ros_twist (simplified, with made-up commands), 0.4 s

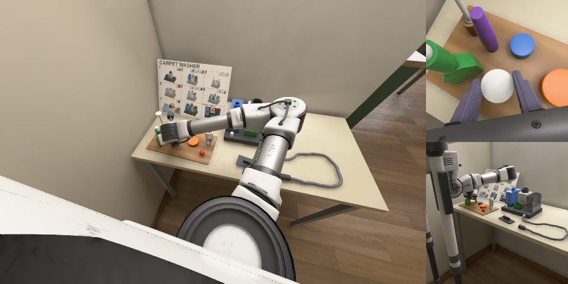R 605 332 826, 44 37 -82, 64 -77 0, 43. Base. Camera 242 21 1377, 58 17 -80, 28 -96 0

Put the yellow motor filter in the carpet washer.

twist: {linear: {x: 0.050, y: -0.068, z: 0.172}, angular: {x: 0.00, y: 0.00, z: -0.26}}
gripper: {position: 0.040}
cmd_vel: {linear: {x: 0.000, y: 0.000}, angular: {z: 0.000}}
